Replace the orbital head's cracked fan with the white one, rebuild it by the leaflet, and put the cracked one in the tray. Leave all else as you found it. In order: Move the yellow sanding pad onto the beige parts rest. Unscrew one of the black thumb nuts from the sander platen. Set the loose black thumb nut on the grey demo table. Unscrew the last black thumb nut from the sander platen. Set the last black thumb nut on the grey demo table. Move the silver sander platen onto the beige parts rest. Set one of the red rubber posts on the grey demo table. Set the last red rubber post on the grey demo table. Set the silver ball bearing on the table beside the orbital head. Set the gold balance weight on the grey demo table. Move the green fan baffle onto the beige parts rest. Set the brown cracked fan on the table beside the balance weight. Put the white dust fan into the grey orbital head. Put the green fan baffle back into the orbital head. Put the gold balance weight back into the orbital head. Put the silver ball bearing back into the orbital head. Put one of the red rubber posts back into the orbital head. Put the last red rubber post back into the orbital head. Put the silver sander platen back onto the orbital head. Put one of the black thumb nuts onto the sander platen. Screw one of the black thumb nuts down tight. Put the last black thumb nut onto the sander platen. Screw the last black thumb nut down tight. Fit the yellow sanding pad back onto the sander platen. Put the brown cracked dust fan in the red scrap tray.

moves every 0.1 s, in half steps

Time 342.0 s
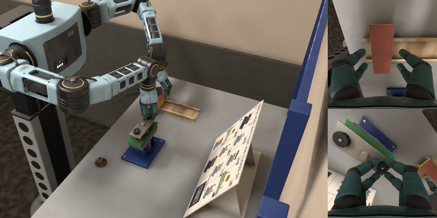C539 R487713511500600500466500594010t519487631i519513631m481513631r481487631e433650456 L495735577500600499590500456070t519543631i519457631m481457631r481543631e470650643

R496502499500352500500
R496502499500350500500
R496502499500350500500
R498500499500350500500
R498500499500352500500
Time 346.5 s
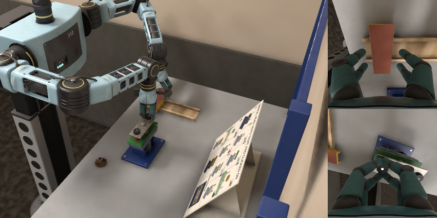C539 R487713511500600500479500402000t519495631i519506631m481506631r481495630e433650457 L495735577500600499590500456070t519543631i519457631m481457631r481543631e470650644

R496500499500644500500
R496500499500644500500
R496500499500644500500
R498500499500646500500
R498500499500646500500
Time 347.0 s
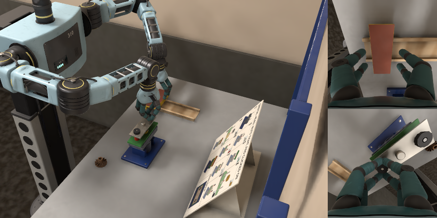C539 R487713511500600500406500466000t519495631i519506631m481506631r481495630e433650456 L495735577500600499590500456070t519543631i519457631m481457631r481543631e470650644

R496500499500646500500
R496500499500646500500
R496500499500644500500
R496500499500644500500
R496500499500644500500
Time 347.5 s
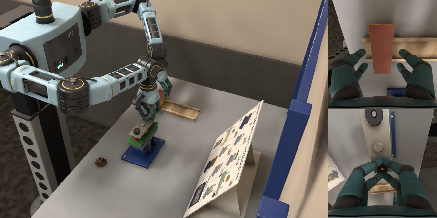C539 R487713511500600500421500561000t519495631i519506631m481506631r481495630e433650456 L495735577500600499590500456070t519543631i519457631m481457631r481543631e470650644

R498500499500646500500
R498500499500646500500
R498500499500646500500
R496500499500646500500e501494503
R496500499500638500500
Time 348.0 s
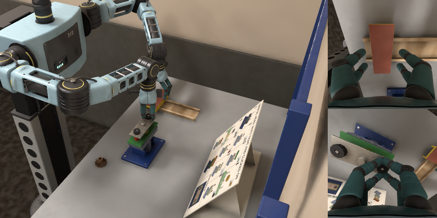C539 R487713511500600500511500599000t519495631i519506631m481506631r481495630e433651456 L495735577500600499590500456070t519543631i519457631m481457631r481543631e470650644

R496500499500600500500
hold
hold
Rt500510495i500486493m500488494r500511495
hold
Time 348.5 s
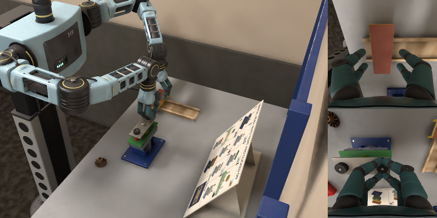C539 R487713511500600500543500590000t519495631i519506631m481506631r481495630e433650457 L495735577500600499590500456070t519543631i519457631m481457631r481543631e470650643

Ri500485493
R498500499500476500500t499509495i500487493m500489494r500510495
R498500499500434500500t499501498i500496497m500497497r500502498
R498500499500392500500t499493500i500505500m500505500r500494501
R496500499500368500500t500491500i500508500m500508501r500491501
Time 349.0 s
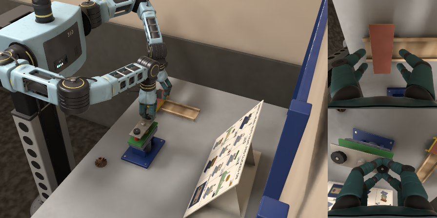C539 R487713511500600500507500600000t518493630i519508630m481507629r481493630e433650457 L495735577500600499590500456070t519543631i519457631m481457631r481543631e470650643

R496500499500358500500t500490501i500509501m500510502r500490502
R496502499500356500500t500492501m500509502
R498502499500354500500t500497500m500504500r500497500
R498502499501354498500t500501500i500501500m500501500
R498502499501354498500t500502500r500501500
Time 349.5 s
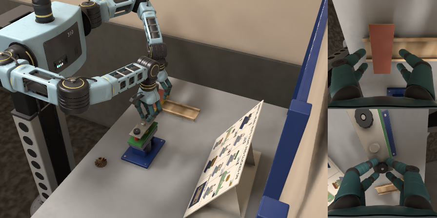C539 R487713511500600500419500559014t519485631i519515631m481516631r481485631e433650457 L495735577500600499590500456070t519543631i519457631m481457631r481543631e470650643

R496502499500354500500m500499500
R496500499500354500500
R496500499500354500500
R496500499501354498500
R496502499501354498500
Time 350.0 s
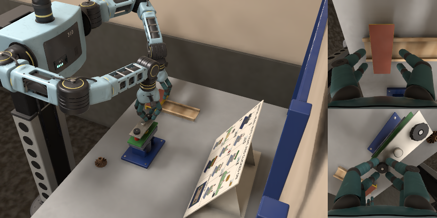C539 R487713511500600500408500462013t519486631i519515631m481515631r481486631e433650456 L495735577500600499590500456070t519543631i519457631m481457631r481543631e470650643

R496502499501354498500
R498502499500354500500
R498500499498356499500
R498500499500356500500
R496500499501354498500
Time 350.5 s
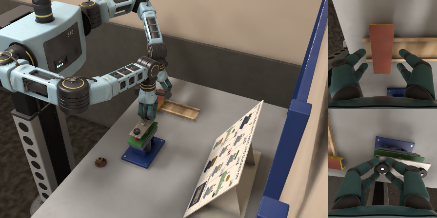C539 R487713511500600500484500401013t519486631i519515631m481515631r481486631e433650457 L495735577500600499590500456070t519543631i519457631m481457631r481543631e470650643

R496502499500354500500
R496502499500354500500
R498502499500354500500
R498500499500354500500
R498500499500354500500
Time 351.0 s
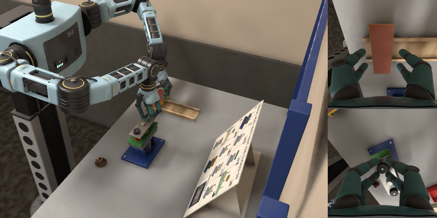C539 R487713511500600500576500435013t519486631i519515631m481515631r481486631e433650457 L495735577500600499590500456070t519543631i519457631m481457631r481543631e470650643

R496500499500354500500
R496502499500354500500
R496502499500354500500
R496502499500354500500
R498502499500380500500
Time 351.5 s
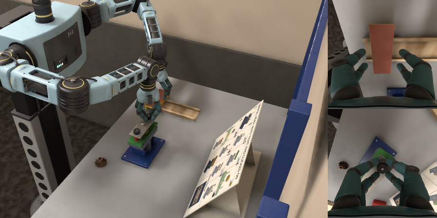C539 R487713511500600500595500530013t519486631i519515631m481515631r481486631e433650457 L495735577500600499590500456070t519543631i519457631m481457631r481543631e470650643

R498500499500422500500
hold
hold
hold
hold
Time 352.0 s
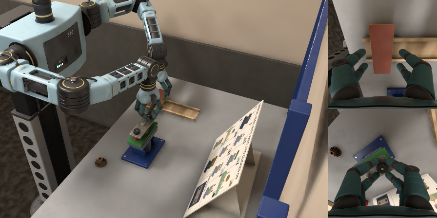C539 R487713511500600500585500552013t519486631i519515631m481515631r481486631e433650457 L495735577500600499590500456070t519543631i519457631m481457631r481543631e470650643

R496502499500506500500t500505500i500495500m500495500r500505500
R496502499500512500500
R496502499500522500500t500505500i500495500m500495500r500505500
R496502499500536500500t500505500i500495500m500495500r500506500
R498502499500568500500t500505500i500495500m500495500r500505500
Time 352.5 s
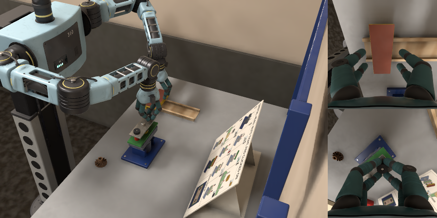C539 R487713511500600500592500540001t519492631i519509631m481509631r481492631e433650457 L495735577500600499590500456070t519543631i519457631m481457631r481543631e470650643

R498500499501604498500t500505500i500495500m500495500r500505500
R498500499501630498500t500502498i500497498m500497498r500503498
R498502499501642498500t500506496i500491495m500491495r500509495
R498502499500644500500t500510494i500486492m500485492r500515492
R496500499502646501500i500485492m500485492r500515492
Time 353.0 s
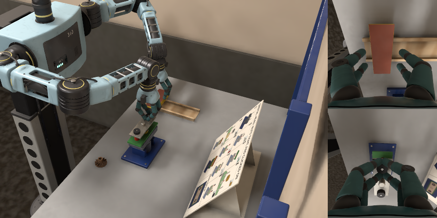C539 R487714511500600500588500453000t519494630i519506630m481507630r481495630e433651457 L495735577500600499590500456070t519543631i519457631m481457631r481543631e470650643

R496500499500646500500e500492500
R496500499500646500500
R496500499500646500500
R496500499501648498500
R496500499501648498500
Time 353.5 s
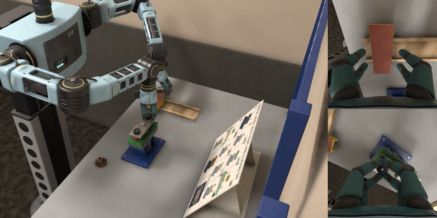C539 R487714511500600500505500400000t519494630i519505630m481507630r481495630e433650456 L495735577500600499590500456070t519543631i519457631m481457631r481543631e470650643

R498500499500648500500
R498500499500646500500
R498500499500646500500
R498500499500646500500
R498500499500646500500
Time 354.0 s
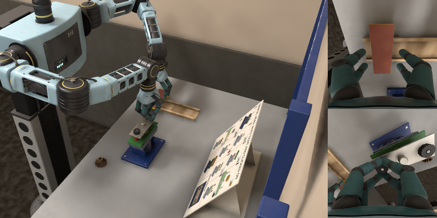C539 R487714511500600500418500443000t519494630i519505630m481507630r481495630e433650456 L495735577500600499590500456070t519543631i519457631m481457631r481543631e470650643

R498500499500648500500
R496500499500648500500
R496500499500648500500
R496500499500646500500
R498500499500646500500
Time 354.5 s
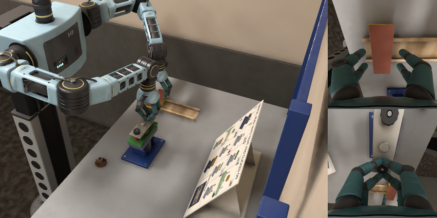C539 R487714511500600500409500541000t519494630i519505630m481507630r481496630e433650456 L495735577500600499590500456070t519543631i519457631m481457631r481543631e470650643

R498500499500638500500
R498500499500602500500i500488494
hold
R496500499500524500500
hold
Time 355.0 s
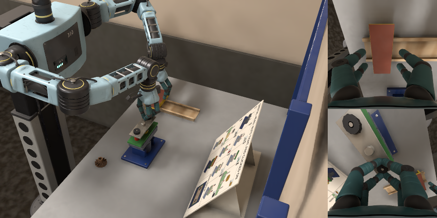C539 R487714511500600500443500582000t519494630i519504630m481507631r481497630e433651457 L495735577500600499590500456070t519543631i519457631m481457631r481543631e470650643

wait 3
R498498499t500507497i500491495m500488494r500509495
Rt500498499i500502499m500499498r500498499
R505498504t500486500i500515501m500512500r500484501
R513500511t500483501i500519502m500516501r500480502
R518502515t500484501i500519501m500515501r500483501
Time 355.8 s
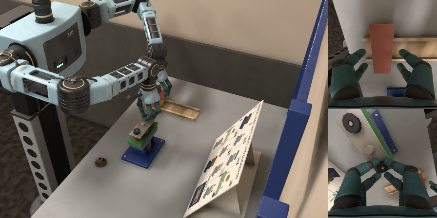C539 R488713511500600500444500583015t519483630i519514630m481515630r481486631e434650458 L495735577500600499590500456070t519543631i519457631m481457631r481543631e470650643

R520502517502500501500i500515501
R513502511t500497500i500506500
Ri500501500
Rt500501500i500498500
Ri500497500
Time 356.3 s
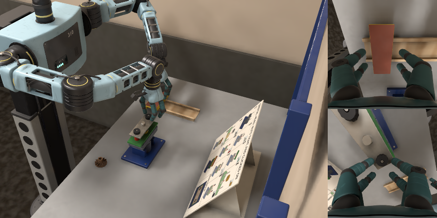C539 R491713514500600500444499583034t519475631i519526631m481524631r481476631e435651461 L495735577500600499590500456070t519543631i519457631m481457631r481543631e470650643

Ri500498500
hold
Rt500511500i500489500m500489500r500511500
Rt500503499i500495499m500496499r500504499
Rt500508497i500486496m500486496r500513496
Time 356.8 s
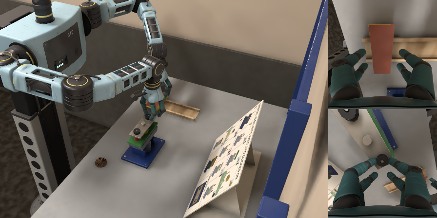C539 R491714514500600500444499583023t519480631i519520631m481518631r481482631e435651461 L495735577500600499590500456070t519543631i519457631m481457631r481543631e470650643

Rt500499500i500499500m500495500r500504500
Rm500497501
Rt500498501i500501500m500500502r500500502
Rt500502499i500497499
Rt500509497i500486495m500489495r500511496
Rt500516494i500476490m500479490r500520490
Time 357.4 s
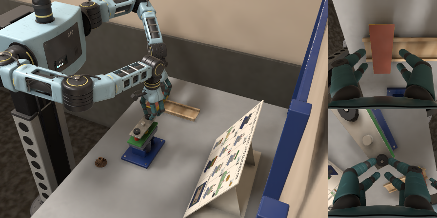C539 R491714514500600501444499583021t519481630i519518631m481510629r481490629e435651461 L495735577500600499590500456070t519543631i519457631m481457631r481543631e470650643

Rt500517493i500472487m500477487r500523487
R499500497500508500500m500484490r500516490
R499500496500524500500t500517493i500472487m500484491r500516491
R500500494500540500500
R501500492500548500500
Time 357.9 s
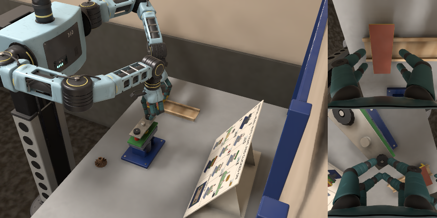C539 R491714513500600501455499589020t518482630i519518631m481505627r481494627e435651461 L495735577500600499590500456070t519543631i519457631m481457631r481543631e470650643

R501500492500546500500
R500500494498536499500
R497500495498528499500
R496500501500492500500
hold
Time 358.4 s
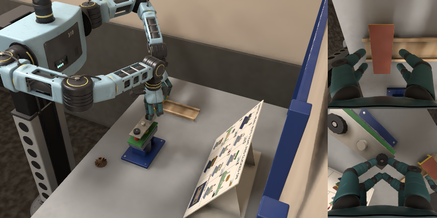C539 R492714513500600500470500595020t518482630i519518631m481505627r481494627e435651461 L495735578500600499590500456070t519543631i519457631m481457631r481543631e470650643

hold
hold
hold
L496514499
L496528499
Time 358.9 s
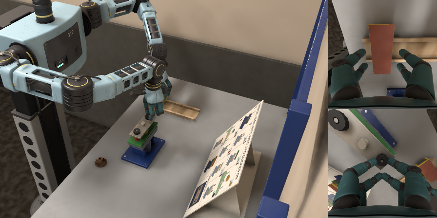C539 R491714513500600501466499594020t518482630i519518631m481505627r481494627e435651461 L495736577500600499590500456070t519543631i519457631m481457631r481543631e470650643

L494540498500498500500
L494546498
L492544497
L494536498
L494524498
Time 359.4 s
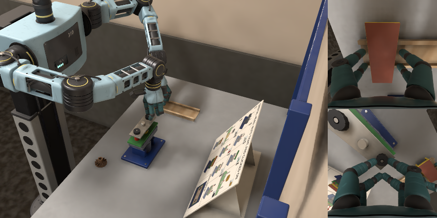C539 R491714513500600501466499594020t518482630i519518631m481505627r481494627e435651461 L494744577500600500590500457070t519543631i519457631m481457631r481543631e472652641

hold
L496504499
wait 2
Rt500509497i499485494m500492496r500508496 Lt500489500i500512500m500512500r500487500
Rt500501500i500501500m500499500r500499500
Rt500498500i500502500m500502500r500498500 Lt500489500i500512500m500512500r500488500
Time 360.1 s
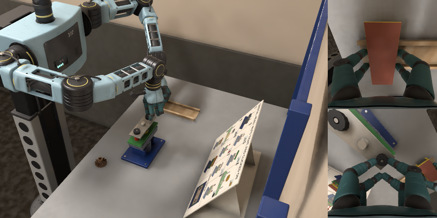C539 R491714513500600501466499594021t518481630i519519631m481505627r481493628e435651461 L494745577500600499590500457056t519536632i519464631m481464631r481536631e472652640

Rt500496500i500504500m500504500r500496500 Lt500498500i500504500m500504500r500496500
Rt500496500i500503500m500504500r500497500 Lt500488497i500519496m500519496r500481496
R496502499i500503500 Lt500478493i500534489m500534489r500466489
Rt500499500m500509501r500492501 Lt500473491i500541484m500541484r500459484
Rt500501500m500511502r500490502 Lm500541484
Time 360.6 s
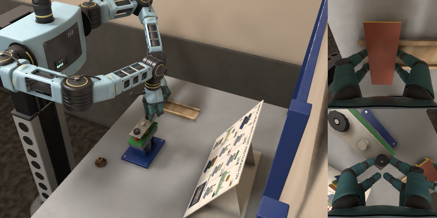C539 R491714513500600501466499594030t518477630i519523631m481510628r481489628e435651461 L494745577500600499590500457050t519533630i519466631m481466631r481533631e473652640

R496490499t500500501m500511503r500490503 L498488499
R495468496m500508502r500492502 L498468499t500475493
R484452478501496498500m500505502 L497440495
R468448451499492497500m500503501r500497501 L494416487503500499500
R451458420498488499500m500502501 L492402468
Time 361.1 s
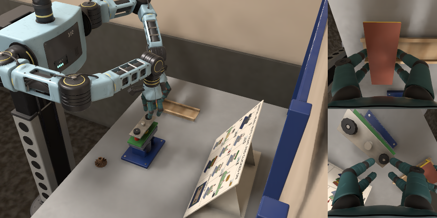C539 R490707510500600501464500593031t518477631i519523631m481522631r481478631e433648457 L494737577500600499590499457050t519532630i519466631m481466631r481533631e471651642

R437474397500484500500 L485398442
R430490382499482502500m500501500r500499500e456494430 L484400417e540466454
R427498377499482502500e415496400 L480404401e552460431
R425502376499482502500e408498408 L479408392e557454418
R423506375500482500500e398500413 L477412391
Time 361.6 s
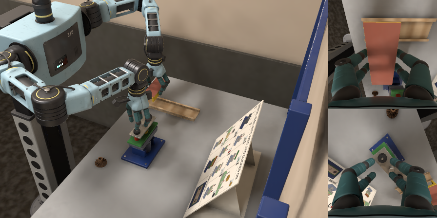C539 R477704488501600500454500589031t518477631i519523631m481523631r481476631e419646437 L492717561501600500590500457050t519532630i519466631m481466631r481533631e478644634

R423510377499482502500e393504422 L477414387
R422516379499482502500e391504434 L476422382
R424524380499482502500 L473438377
R424530380499482502500 L474456369
R426536380499482502500 L473472365
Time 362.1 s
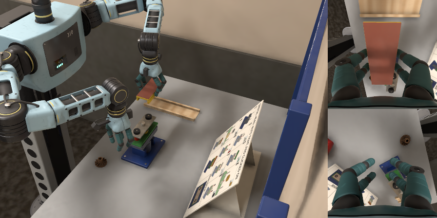C539 R462707463501600500443500582031t518477631i519523631m481523631r481476631e396647423 L488702537501600501590500457050t519532630i519466631m481466631r481533631e487636612

R428536381499482502500 L473486360497498501500
R430536388499484502500 L473496360
R435532398499486502500 L472502362
R446528417497488501500 L475512378
R461520441498490499500 L480526403
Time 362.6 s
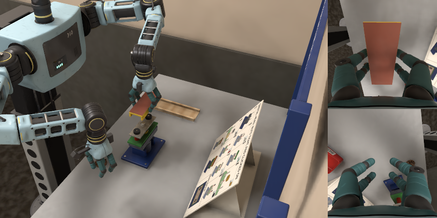C539 R449714441500600501434499575031t518477631i519523631m481523631r481476631e376650419 L483700509499600501591501458050t519532630i519466631m481466631r481533631e488636584

R476512465 L488540435
L494550466
L498544487
L501530498
hold
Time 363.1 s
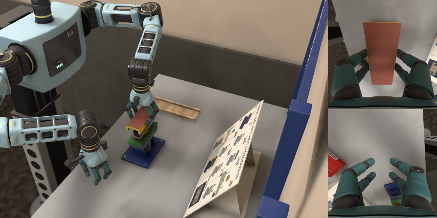C539 R447715436501600500432500573031t518477631i519523631m481523631r481476631e372650419 L482708500500600501591501458050t519532630i519466631m481466631r481533631e487640575

R497502501
hold
hold
hold
hold
R500500506 L500502506
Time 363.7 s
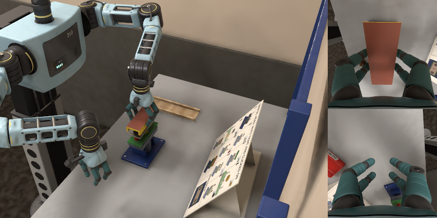C539 R446715436501600500432500573031t518477631i519523631m481523631r481476631e372650419 L482708500500600500591500458050t519532630i519466631m481466631r481533631e487640575

R502500507 L501502509
hold
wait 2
R499500504
hold
hold
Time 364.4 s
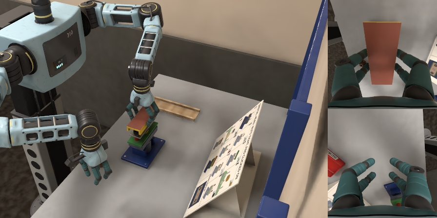C539 R447715436501600500432500573031t518477631i519523631m481523631r481476631e373650419 L482709500500600500591500458050t519532630i519466631m481466631r481533631e487640576

L497502501
L498504499500502500500
L498508499
L498512499
L499514502
L499516504
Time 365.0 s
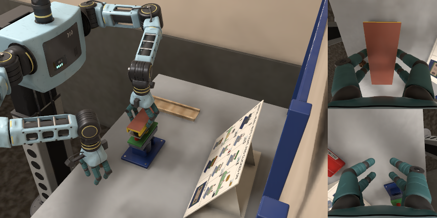C539 R447715436501600500432500573031t518477631i519523631m481523631r481476631e373650419 L482710500500600500590500457050t519532630i519466631m481466631r481533631e487641575

L499516504
L499516504
L499516504
L499516504
L499512504
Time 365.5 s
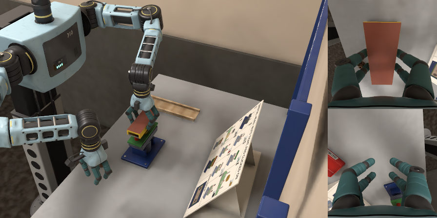C539 R447715436501600500432500573031t518477631i519523631m481523631r481476631e373650419 L482713500500600500590500457050t519532630i519466631m481466631r481533631e487643575

hold
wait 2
L499504504
L499502504
L499500504
hold
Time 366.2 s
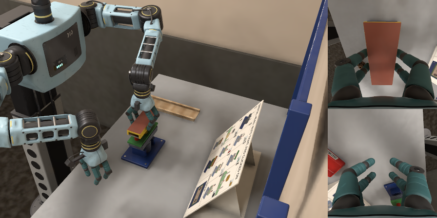C539 R447715436501600500432500573031t518477631i519523631m481523631r481476631e373650419 L482713500499600500590501457050t519532630i519466631m481466631r481533631e487643575

L497498503
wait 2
R497494522t500501500i500499500m500499500r500501500 Lt500487498i500522495m500522495r500479495
R493488546 L499496504t500499500i500499500m500499500r500499500
R492478580 Lt500502500i500498500m500498500r500502500
R492470607499500502500e534488499 L499494504t500504500i500496500m500496500r500504500
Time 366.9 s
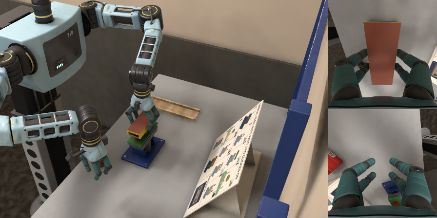C539 R446714442501600500432500573029t518477631i519523631m481522631r481477631e373650419 L482713500500600500590500457054t519534631i519464631m481464631r481535631e487643575

R491462628e550486502 L497478503t500507500i500494500m500494500r500507500
R490460638e562484504 L499458508t500507500i500494500m500494500r500507500
R488460644 L508440528t500504500i500496500m500496500r500505500
R488462644 L520434553i500499500r500502500
R489468642 L533450585
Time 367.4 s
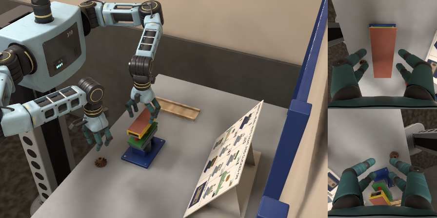C539 R444706468500600499432501574029t518478631i519523631m481522631r481477631e386647420 L483705503500600500590500457066t519541631i519459631m481459631r481541631e488638579

R487484633e592490527 L543470611
R491532598e574508525 L548490628500500500500
R494584557e545528517 L550498635e497494628
R496620524 L550500635
R496628507 L551500633
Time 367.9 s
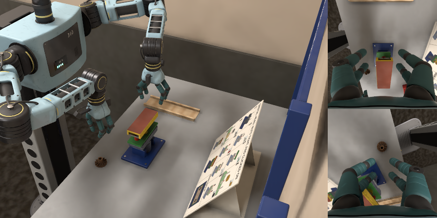C539 R443713486499600499432500574029t518478631i519523631m481522631r481477631e399650424 L492701527500600499590499457066t519541631i519459631m481459631r481541631e489636603

R496616501 L551500633
R496598501 L550500635
R497580501 L549502637
R497564501 L548502634
R498542499 L544502620
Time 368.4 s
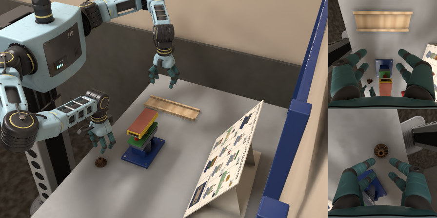C539 R443733486499600500432500573029t518478631i519523631m481522631r481477631e401659426 L503700554500600499590499457066t519541631i519459631m481459631r481541631e481639628

L536502601e460508565
L525502571
L515502545
L507502523
hold
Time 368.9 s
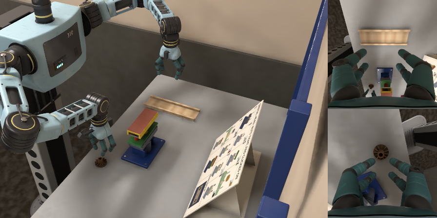C539 R443735486500600500432500573029t518478631i519523631m481522631r481477631e401660426 L508700568500600499590500457066t519541631i519459631m481459631r481541631e475641637

hold
hold
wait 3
R497502497 L497500497
L495500496
hold
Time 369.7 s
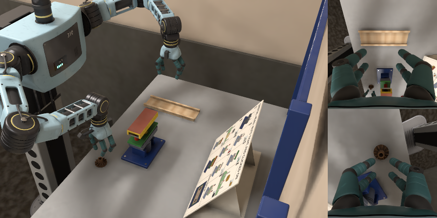C539 R443735486500600500432500573029t518478631i519523631m481522631r481477631e400660426 L508700568500600500590500457066t519541631i519459631m481459631r481541631e475641637

hold
hold
hold
R498516499
R498528499
R499542497
